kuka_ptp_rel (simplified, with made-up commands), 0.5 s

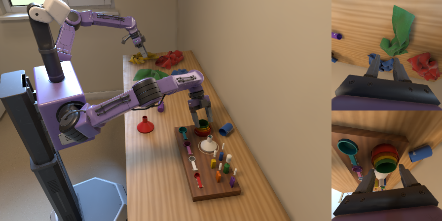R joints 119 19 41 69 73 102 -88, 620 -287 96, 3 -50 -86, 100 5 1, 67. L joints 151 41 11 82 -5 -67 -12, 595 374 178, 30 -30 -91, 45 88 -15, 37. Torso joints 691. Base. Camera 69 -991 844, 35 71 -61, 90 -45 0

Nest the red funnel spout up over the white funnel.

R: PTP_REL {A1 8.75, A2 5.93, A3 4.99, A4 15.21, A5 3.63, A6 3.37, A7 8.04}
R: GRIP(39.0)
